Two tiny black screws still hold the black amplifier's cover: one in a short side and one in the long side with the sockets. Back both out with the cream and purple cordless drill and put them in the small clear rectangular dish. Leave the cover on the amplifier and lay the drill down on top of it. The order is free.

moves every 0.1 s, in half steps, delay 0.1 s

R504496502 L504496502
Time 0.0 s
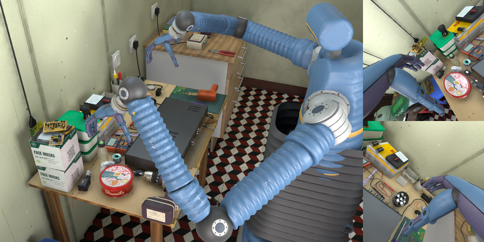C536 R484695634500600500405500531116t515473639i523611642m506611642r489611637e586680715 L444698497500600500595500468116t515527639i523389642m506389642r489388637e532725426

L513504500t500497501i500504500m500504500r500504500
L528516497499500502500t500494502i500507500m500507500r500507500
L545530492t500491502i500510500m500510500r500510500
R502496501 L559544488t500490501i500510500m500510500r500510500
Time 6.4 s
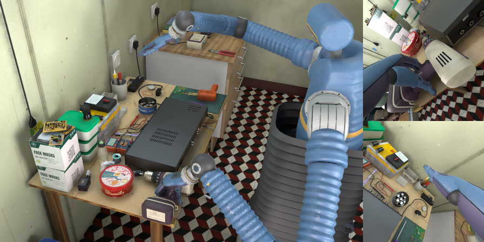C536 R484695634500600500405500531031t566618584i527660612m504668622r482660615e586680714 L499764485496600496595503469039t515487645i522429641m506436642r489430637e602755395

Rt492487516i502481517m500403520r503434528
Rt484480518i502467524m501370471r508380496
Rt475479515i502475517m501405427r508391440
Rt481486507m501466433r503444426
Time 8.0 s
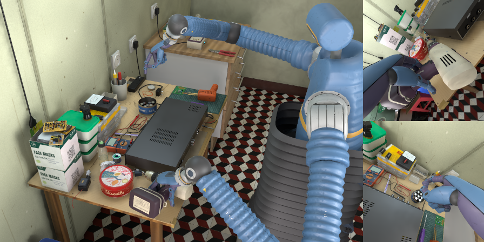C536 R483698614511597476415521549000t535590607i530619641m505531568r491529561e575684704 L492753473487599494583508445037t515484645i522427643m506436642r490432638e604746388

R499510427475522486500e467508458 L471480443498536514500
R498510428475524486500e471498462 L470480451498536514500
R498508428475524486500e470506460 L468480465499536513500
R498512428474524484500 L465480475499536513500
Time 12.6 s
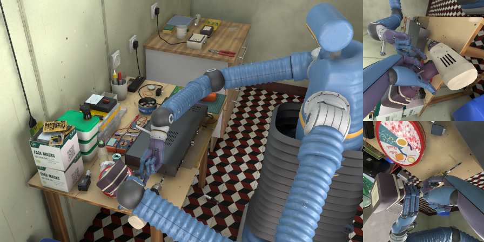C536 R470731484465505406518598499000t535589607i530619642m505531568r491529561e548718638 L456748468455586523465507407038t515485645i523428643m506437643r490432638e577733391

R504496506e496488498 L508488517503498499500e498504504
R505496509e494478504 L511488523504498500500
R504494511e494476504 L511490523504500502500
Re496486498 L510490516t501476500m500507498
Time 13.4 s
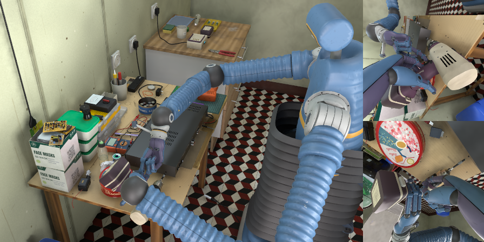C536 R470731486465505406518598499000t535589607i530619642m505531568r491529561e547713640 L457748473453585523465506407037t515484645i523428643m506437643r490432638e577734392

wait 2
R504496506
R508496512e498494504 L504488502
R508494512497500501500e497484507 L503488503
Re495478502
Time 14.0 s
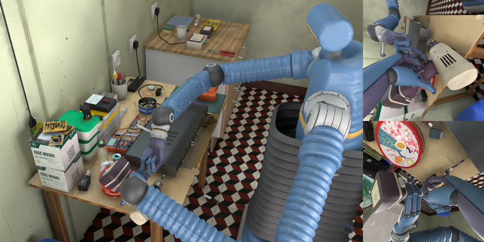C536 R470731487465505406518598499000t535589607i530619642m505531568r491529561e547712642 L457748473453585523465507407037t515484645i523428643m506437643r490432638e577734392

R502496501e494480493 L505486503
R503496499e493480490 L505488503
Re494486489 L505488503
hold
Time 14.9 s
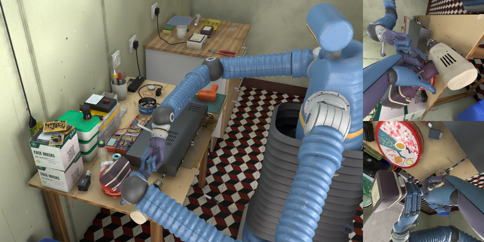C536 R470731487465504406518598498000t535589607i530619642m505531568r491529561e546706643 L457748473453585523465506407037t515484645i523428643m506437643r490432638e577734392

L505488503
R502496501 L505486503
L506486505
R503494499
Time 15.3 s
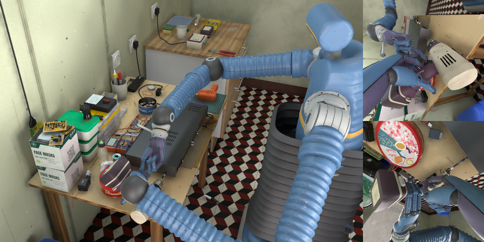C536 R470731487465504406518598498000t535589607i530619642m505531568r491529561e546706643 L457748474453585523465506407037t515484645i523428643m506437643r490432638e577734392

R503494499 L506488505503498497500
hold
hold
hold
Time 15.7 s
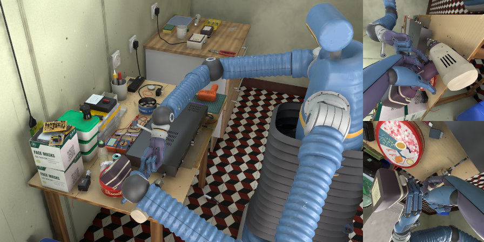C536 R470731487465504406518598498000t535589607i530619642m505531568r491529561e546706643 L457748475453585523466507406037t515484645i523428643m506437643r490432638e577734392

R503494499 L507488503504498495500t501476500r499504500
R502494496 L508488506506496496500
R501494494 L507490508508494497500
R501496494 L507490508508494497500t502475499i498517495m500506498r499505499
R503494495 L509490509509494495500
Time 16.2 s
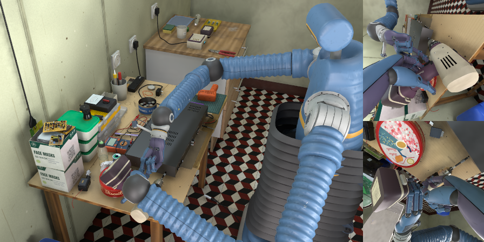C536 R470731486465504406518598498000t535589607i530619642m505531568r491529561e545706642 L458748475453585524468509406036t513485646i523430642m506438643r490432639e578735392

R502494496 L511488510509494495500
R502494496 L510488511509492495500t506473500i498514496m500504499r499505499
R502494496 L510490511t505468500i499514495m500507496r499507497
Ri500499501 L510490511506496496500
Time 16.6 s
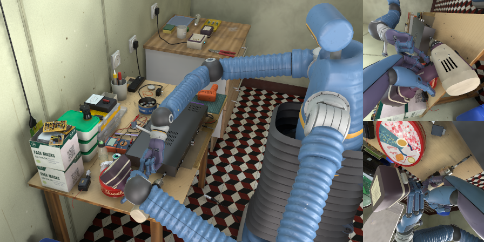C536 R470731485465504406518598498000t535589607i530619641m505531568r491529561e545705641 L458748476453585525471512405038t510488645i523432642m506439643r491432639e579736392

hold
Ri499498501
hold
L509490509
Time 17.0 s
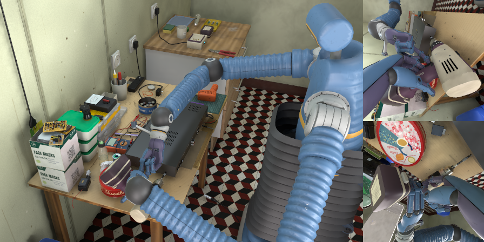C536 R469731485465505406518598498000t535589607i530619642m505531568r491529561e545705641 L458748476453585525472512405035t510487646i523433642m506440642r491434638e579736392

R501496498i500498501
R502496496 L510490511506496496500
R501494494
R500494491i499498500 L510490511
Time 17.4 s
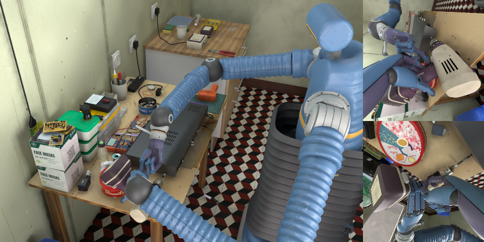C536 R469731484465505406518598499000t535589607i530619642m505531568r491529561e545705640 L458748476452584525472512405035t509487646i523433642m506440642r491434638e579737392

R500494491
hold
R503496495
R503496495497500501500i499497501
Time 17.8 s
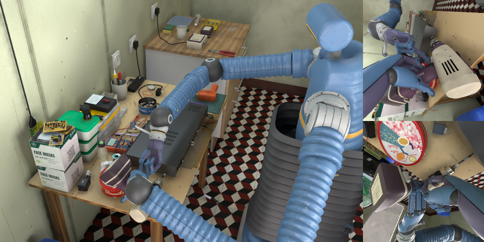C536 R469731484465506406518598499000t535589607i530619641m505531568r491529561e545705639 L458748476452584525472513405036t509488646i523433642m506440642r491434637e579737392

hold
Ri500496502
R505496498
R506496505 L509490509
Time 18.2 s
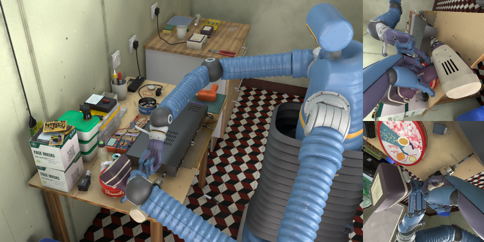C536 R469731483465506406519598500000t535589607i529619641m505531568r491529561e545704639 L458748476452584525473513405036t509488646i523433642m506440642r491434637e580737392

R507496508 L510490507
hold
hold
hold
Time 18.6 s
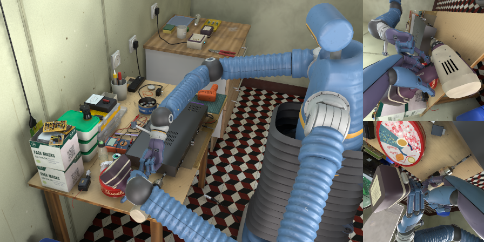C536 R469731485465506406519598499000t535589607i530618642m505531568r491529561e545705640 L458748476452584525473513405036t509487646i523433642m506440642r491434637e580737392

R501494498 L506490505502500496500
R500494496
R500494491 L506490505
R499494488
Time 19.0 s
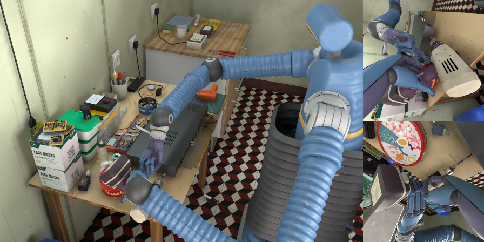C536 R469731484465505406519598499000t535589607i530618642m505531568r491529561e545705640 L458748476453585525472512405035t510487646i523433642m506440642r491434638e579736392

L507490503503500497500
hold
R503496495
Ri500495502
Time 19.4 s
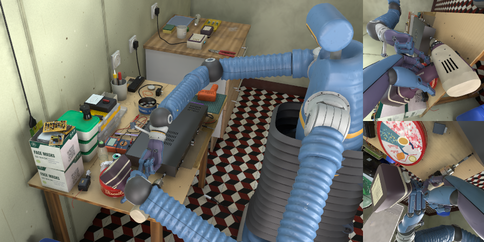C536 R469731483465506406519598499000t535589607i529619642m505531568r491529561e545704639 L458748476453585525471512405035t510487646i523432642m506440642r491434638e579736392

hold
hold
R504494502 L506490505
R506494505
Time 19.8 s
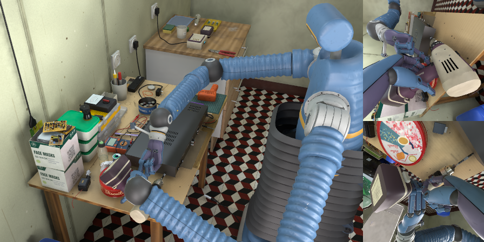C536 R469731483465506406519598499000t535589607i529618642m505531568r491529561e545704638 L458748475453585525471512405035t510487646i523432642m506440642r491434638e579736392

R506494505 L506490505
hold
R503496499
hold
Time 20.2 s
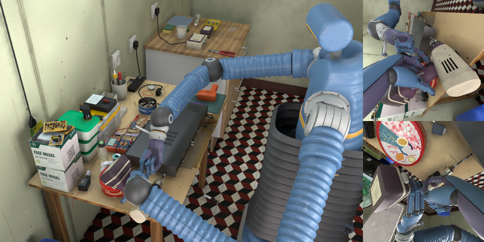C536 R469731484465506406519598499000t535589607i530618642m505531568r491529561e545705640 L458748475453585525471512405035t511486646i523432642m506440642r491434638e579736392

hold
R501494494
R500494491 L507490503
R500494491i499496501
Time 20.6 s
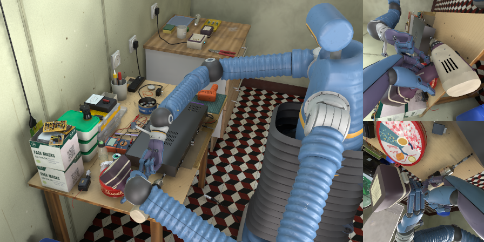C536 R469731484465506406519598499000t535589607i530618642m505531568r491529561e545705639 L458748475453585525471512405035t511486646i523432642m506440642r491434638e579736392

R501494494
hold
hold
R504494502
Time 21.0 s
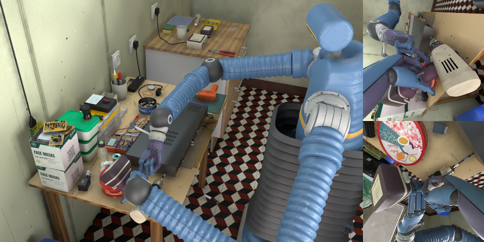C536 R469731483465506406519598499000t535589607i529619642m505531568r491529561e545705638 L458748475453585525471512405035t511486646i523432642m506440642r491434638e579736392

R506494505i500495502 L505490503502500496500
R506494505
Ri501495502 L506488505503498497500
hold
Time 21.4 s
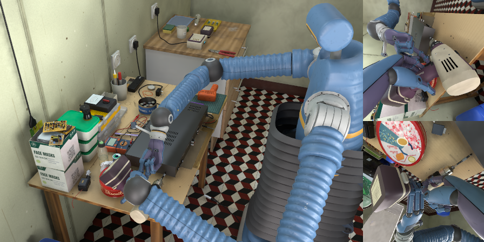C536 R469731484465506406519598499000t535589607i530618642m505531568r491529561e545705640 L458748475453585525470511405035t511485646i523432642m506439642r491433638e579736392

hold
hold
R500494496i499495501
R498494490
hold
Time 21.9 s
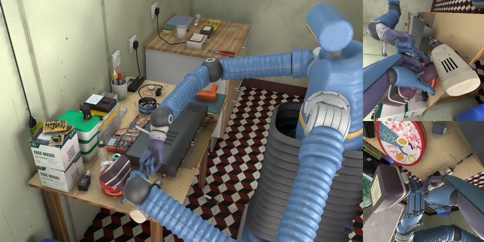C536 R469731484465506406519598499000t535589607i530618642m505531568r491529561e545705639 L458748475453585525471511405035t511485646i523432642m506439642r491433638e579736392

R501494494
R503494495i500494502 L507490503
hold
R504494502 Lt504470498m500507496r499505498
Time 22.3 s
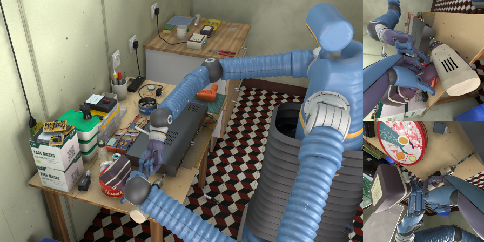C536 R469731483465506406519598499000t535589607i529618641m505531568r491529561e545705638 L458748475453585525471511405035t511485646i523432642m506439642r491433638e579736392

R506494507i500494503 L505490503
hold
R504494502i500495502
hold
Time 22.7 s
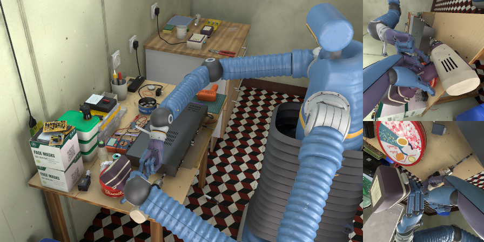C536 R469731484465506406519598499000t535589607i530617642m505531568r491529561e545705639 L458748475453585525471511405037t511487645i523431642m506439642r491432638e579736392

Lr498505499
hold
R502494496i500496501
R499494493 L506490505503500497500
R500494491
hold
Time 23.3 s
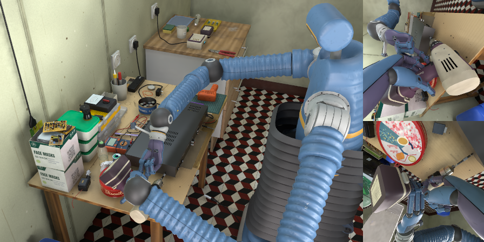C536 R469731483465506406519598499000t535589607i530618642m505531568r491529561e545705639 L458748475453585525470511405037t511487645i523431642m506439642r491432638e579736392

R503492495i500496502
hold
R503494499i499496502 L507490503
R505496504
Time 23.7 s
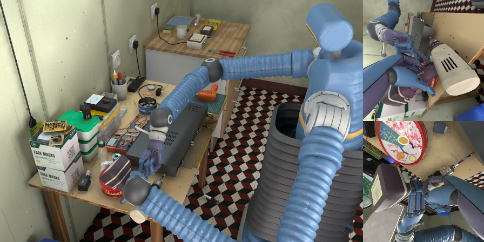C536 R469731483465506406519598499000t535589607i530618642m505531568r491529561e545705638 L457748475453584525470511405037t511487645i523431642m506439642r491432638e579736392

R506496507
Ri500496501
hold
hold
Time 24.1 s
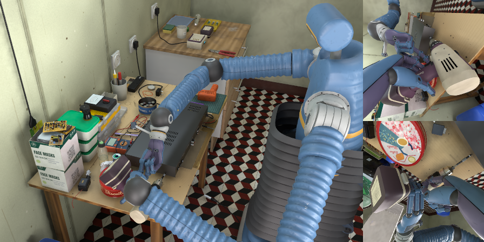C536 R469731484465505406519598499000t535589607i529618642m505531568r491529561e545705640 L458748475453584525470511405037t511487645i523431642m506439642r491432638e579736392

R501494494
R500494491
R500494491
hold
R503492495
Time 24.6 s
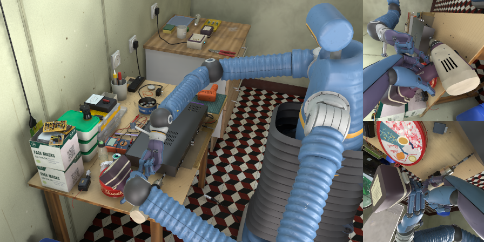C536 R469731483465506406519598499000t535589607i529618642m505531568r491529561e545705639 L457748475453584525470511405037t510487645i523431642m506439642r491432638e579736392

hold
R504494502
R506496507 L505490503
hold
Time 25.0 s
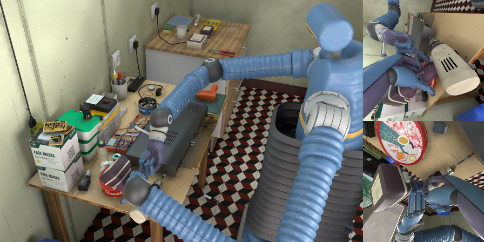C536 R469731483465506406519598499000t535589607i529619642m505531568r491529561e545705639 L458748475453585525470511405037t511487645i523431642m506439642r491432638e579736392

R504494502
hold
Li498515495r499506498
hold
hold
